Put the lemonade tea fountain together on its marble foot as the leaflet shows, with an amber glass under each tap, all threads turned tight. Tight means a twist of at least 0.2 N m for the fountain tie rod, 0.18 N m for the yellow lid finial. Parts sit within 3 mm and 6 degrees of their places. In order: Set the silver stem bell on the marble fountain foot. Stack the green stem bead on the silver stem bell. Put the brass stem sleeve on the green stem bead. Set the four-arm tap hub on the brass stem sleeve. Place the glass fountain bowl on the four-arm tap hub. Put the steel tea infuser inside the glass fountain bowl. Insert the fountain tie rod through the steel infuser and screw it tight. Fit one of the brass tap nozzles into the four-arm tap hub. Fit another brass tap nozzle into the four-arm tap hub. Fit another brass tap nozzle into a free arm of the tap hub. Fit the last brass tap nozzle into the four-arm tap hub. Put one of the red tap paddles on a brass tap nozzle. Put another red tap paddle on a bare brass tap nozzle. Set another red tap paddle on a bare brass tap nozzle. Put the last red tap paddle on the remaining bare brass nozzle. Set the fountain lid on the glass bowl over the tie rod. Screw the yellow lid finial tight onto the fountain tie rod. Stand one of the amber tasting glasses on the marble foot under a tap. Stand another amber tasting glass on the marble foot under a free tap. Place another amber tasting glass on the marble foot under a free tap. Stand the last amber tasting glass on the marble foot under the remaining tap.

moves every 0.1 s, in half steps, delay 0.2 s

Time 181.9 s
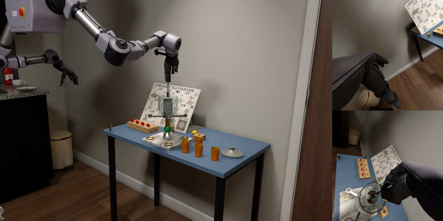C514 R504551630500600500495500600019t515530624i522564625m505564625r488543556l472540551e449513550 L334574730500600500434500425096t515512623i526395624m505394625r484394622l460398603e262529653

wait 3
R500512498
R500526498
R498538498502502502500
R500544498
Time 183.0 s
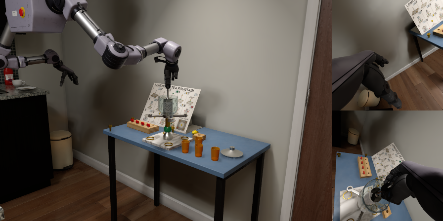C514 R504561629499600501496499600019t515530624i522564625m505564625r488543556l472540551e446517552 L334574729500600500434500425096t515512623i526395624m505394625r484394622l460398603e262529653

R500518500
hold
R502500500
hold
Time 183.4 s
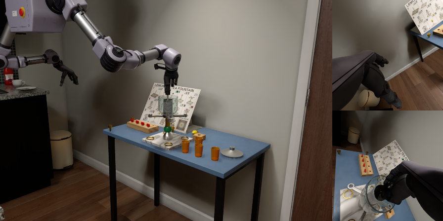C514 R503568629499600501496499600019t515530624i522564625m505564625r488543556l472540551e444520555 L334574730500600500434500425096t515512623i526395624m505394625r484394622l460398603e262529653

R500500500
R500504500t502524492
R500508500
R500512500
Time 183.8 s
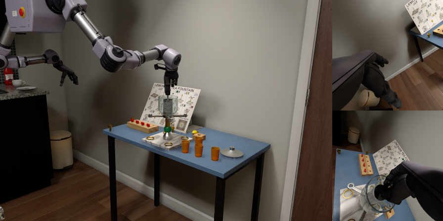C514 R503569629499600501496499600019t515530624i522564625m505564625r488543556l472540551e444520555 L334574729500600500434500425096t515512623i526395624m505394625r484394622l460398603e262529653

R500512500500498500500
R500512502
R500508502
hold
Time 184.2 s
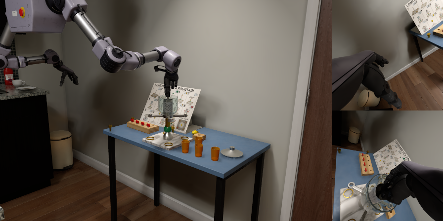C514 R503571629499600501495499600019t515530624i522563625m505564625r488543556l472540551e443520556 L334574729500600500434500425096t515512623i526395624m505394625r484394622l460398603e262529653

R498498498
hold
hold
hold
Rt505524492
